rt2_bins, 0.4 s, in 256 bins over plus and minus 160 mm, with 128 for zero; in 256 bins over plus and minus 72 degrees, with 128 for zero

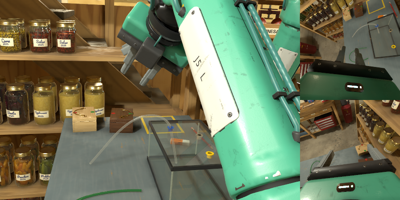R 564 -364 293, 85 14 -51, 13 -99 -5, 110. L 489 29 305, 40 -61 -69, -86 0 -50, 30. Camera 437 537 414, 5 -95 -30, -100 -6 5

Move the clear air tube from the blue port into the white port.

0 128 128 128 128 128 128 0 122 96 126 123 148 137 186
